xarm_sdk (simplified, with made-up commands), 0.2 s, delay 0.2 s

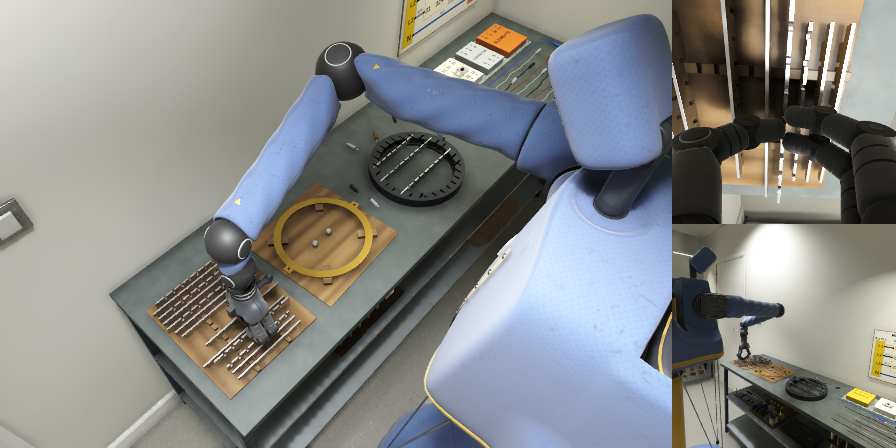R 588 230 53, 0 0 -100, -100 5 0, 0, tips 0 -10 158, 15 9 159, -15 9 160. Camera 45 555 1233, 40 -47 -79, -76 -65 0
arm.set_servo_cartesian([587.8, 230.1, 52.9, -179.7, 0.1, -92.8])
arm.set_gripper_position(0)
arm.move_thumb(0.0, -10.3, 158.1)
arm.move_index(15.2, 9.5, 159.4)
arm.move_middle(-15.2, 9.4, 159.9)

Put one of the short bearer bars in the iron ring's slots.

arm.set_servo_cartesian([593.5, 181.5, 84.9, -179.9, -0.2, -92.8])
arm.move_thumb(0.0, -5.5, 154.6)
arm.move_index(15.2, 5.2, 157.0)
arm.move_middle(-15.2, 4.1, 156.9)
